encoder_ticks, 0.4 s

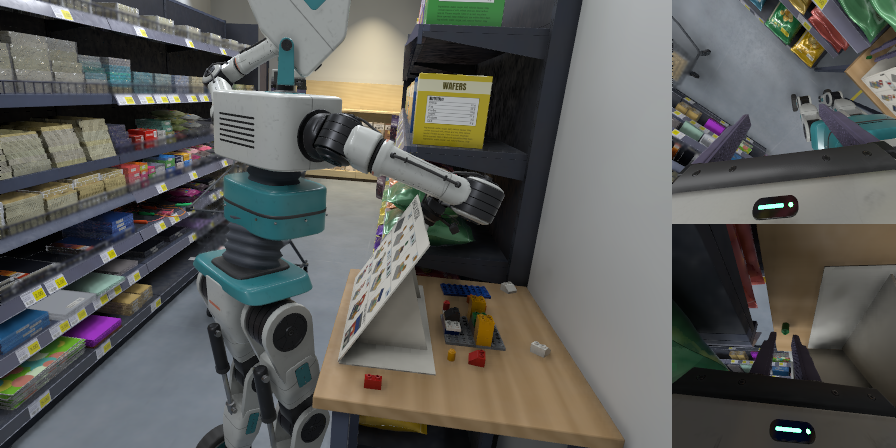R joints 59 53 -79 105 -80 73 -78, 351 -141 47, -28 45 -85, -85 -53 0, 29. L joints 139 66 -91 121 133 -115 65, 270 280 409, 0 0 -100, 0 -100 0, 128. Torso joints 396. Base. Camera -581 -958 520, 63 72 -29, 76 -65 5
2720,2649,1151,3238,1140,2874,1161,29,3628,2796,1016,3427,3562,741,2792,128,396,0,0,2048

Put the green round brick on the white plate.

2697,2640,1142,3217,1125,2853,1142,0,3628,2796,1016,3427,3562,741,2792,128,396,0,0,2048
